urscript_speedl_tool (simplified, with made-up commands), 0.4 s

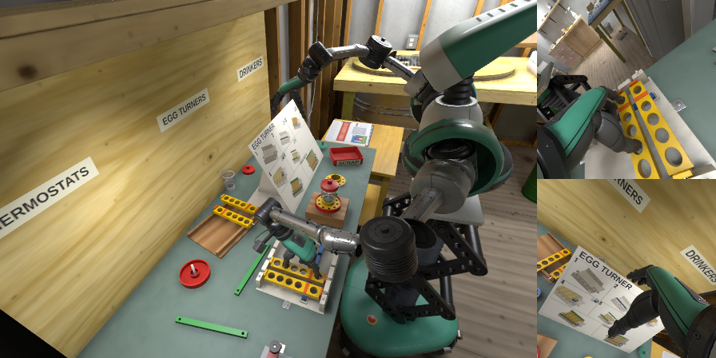R 45 405 930, 0 100 0, -92 0 40, 96, tips 15 -12 123, 21 106 124, 4 106 125, -13 107 122, -28 104 102. L 52 716 489, -1 100 -1, -92 0 40, 52, tips 15 -2 124, 15 -93 126, 6 -44 65, -10 -42 57, -22 -41 52. Base. Camera 754, -4 60 80, 100 7 0

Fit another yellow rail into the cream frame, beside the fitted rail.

right: speedl(in_tool([0.000, 0.000, 0.000, 0.00, 0.00, 0.00]), a=5)
right: rq_move(0)
right: set_thumb([0.000, 0.000, 0.000])
right: set_index([0.000, 0.000, 0.000])
right: set_middle([0.000, 0.000, 0.000])
right: set_ring([0.000, 0.000, 0.000])
right: set_little([0.000, 0.000, 0.000])
left: speedl(in_tool([0.000, 0.000, 0.005, 0.00, 0.00, 0.00]), a=5)
left: rq_move(158)
left: set_thumb([0.000, 0.000, 0.000])
left: set_index([-0.001, -0.004, -0.001])
left: set_middle([0.000, 0.000, 0.000])
left: set_ring([0.000, 0.000, 0.000])
left: set_little([0.000, 0.000, 0.000])
set_base([0.000, 0.000, 0.000])
